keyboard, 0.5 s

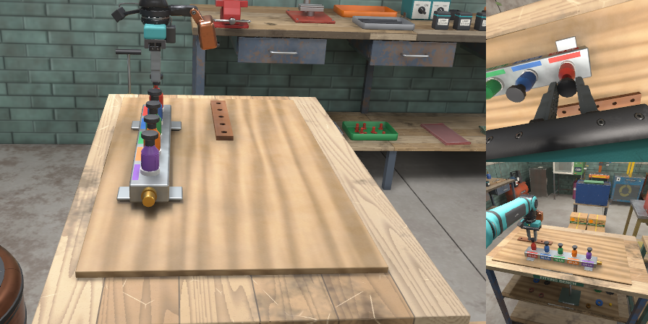R -185 377 1367, 0 100 0, -10 0 99, 28. Camera 525, 2 40 92, 100 -5 0

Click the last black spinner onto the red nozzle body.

> a1 f11 x11
